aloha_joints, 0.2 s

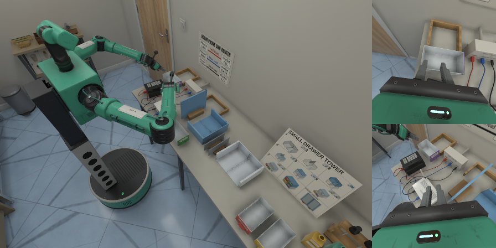R joints 112 75 -122 126 -94 32 2, 539 -256 295, 48 54 -69, 76 -65 2, 14. L joints 77 34 -97 89 -142 50 67, 759 144 153, 68 -12 -72, -17 -99 0, 34. Torso joints 771. Base. Camera -78 -1089 1190, 42 47 -77, 73 -68 -2
[1.343, 0.598, -1.695, 1.557, -2.481, 0.881, 1.173, 0.31, 1.956, 1.303, -2.126, 2.202, -1.647, 0.560, 0.036, 0.12, 0.771, 0.000, 0.000, 0.000]

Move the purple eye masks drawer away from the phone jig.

[1.330, 0.587, -1.687, 1.428, -2.450, 0.785, 1.093, 0.31, 1.964, 1.420, -2.112, 2.246, -1.626, 0.563, -0.008, 0.12, 0.771, 0.000, 0.000, 0.000]
